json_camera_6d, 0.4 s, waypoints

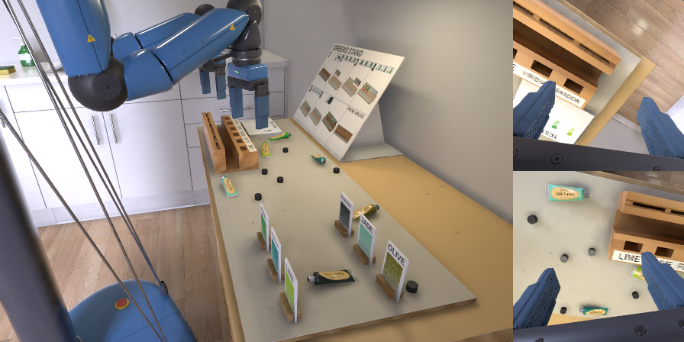R -17 -124 802, 4 90 43, -56 -34 76, 94. L -140 -256 1122, 4 90 43, -56 -34 75, 94. Base. Camera 387, -3 -90 -43
{"right": {"position": [-0.017, -0.124, 0.802], "rotation": [-0.828, 0.270, -0.491, -0.559, -0.342, 0.755], "gripper": 0.094}, "left": {"position": [-0.140, -0.256, 1.122], "rotation": [-0.825, 0.273, -0.495, -0.564, -0.335, 0.755], "gripper": 0.094}, "base": [0.000, 0.000, 0.000]}

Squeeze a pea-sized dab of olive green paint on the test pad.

{"right": {"position": [0.033, -0.089, 0.766], "rotation": [-0.825, 0.266, -0.498, -0.564, -0.339, 0.753], "gripper": 0.035}, "left": {"position": [-0.181, -0.239, 1.089], "rotation": [-0.813, 0.379, -0.442, -0.562, -0.313, 0.766], "gripper": 0.094}, "base": [0.001, 0.001, 0.000]}
